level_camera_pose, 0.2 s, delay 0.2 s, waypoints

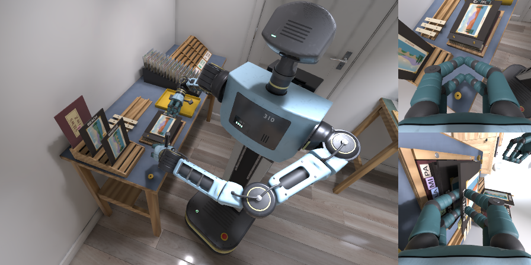R -75 800 853, -29 42 -86, -13 -91 -40, 0, tips 19 -10 131, 19 6 130, -19 6 130, -19 -10 132. L -93 728 547, -26 66 71, 96 23 14, 0, tips 19 6 130, 19 -8 130, -19 -6 130, -19 7 130. Base. Camera 1667, 8 73 67, 99 -11 0
R481700463471542414487409460000t500500500i500500500m500500500r500500500 L477682387474566571596523514000t500500500i500500500m500500500r500500500 B500500500

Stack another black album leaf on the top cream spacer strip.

R481702463475560424481420443001t500504499i500498499m500499500r500505498 L476682387474566571596523514000t500499500i500503498m500504499r500496499
